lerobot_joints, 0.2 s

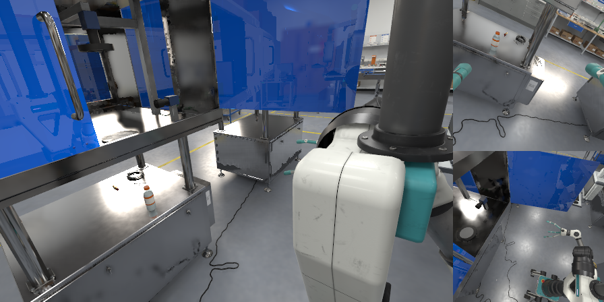R joints -38 -1 75 133 -89 64 -134, 276 -478 368, 92 -6 -39, -9 -99 -8, 175, tips 0 -96 200, 83 48 200, -83 48 200. Torso joints 327. Base. Camera -4 290 771, 59 -71 -38, -78 -62 -7
{"j1.pos": -37.8, "j2.pos": -0.8, "j3.pos": 74.6, "j4.pos": 133.3, "j5.pos": -88.9, "j6.pos": 64.4, "j7.pos": -133.8, "grip.pos": 100, "thumb_x.pos": 0.0, "thumb_y.pos": -96.2, "thumb_z.pos": 199.6, "index_x.pos": 83.2, "index_y.pos": 48.0, "index_z.pos": 199.6, "middle_x.pos": -83.2, "middle_y.pos": 48.0, "middle_z.pos": 199.6, "t1.pos": 327.1, "forward.pos": 0.0, "left.pos": 0.0, "turn_left.pos": 0.0}

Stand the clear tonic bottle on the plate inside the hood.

{"j1.pos": -37.8, "j2.pos": -1.6, "j3.pos": 74.2, "j4.pos": 132.8, "j5.pos": -87.9, "j6.pos": 63.6, "j7.pos": -135.5, "grip.pos": 100, "thumb_x.pos": 0.0, "thumb_y.pos": -96.2, "thumb_z.pos": 199.6, "index_x.pos": 83.2, "index_y.pos": 47.9, "index_z.pos": 199.6, "middle_x.pos": -83.2, "middle_y.pos": 48.0, "middle_z.pos": 199.6, "t1.pos": 303.1, "forward.pos": 0.0, "left.pos": 0.0, "turn_left.pos": 0.0}
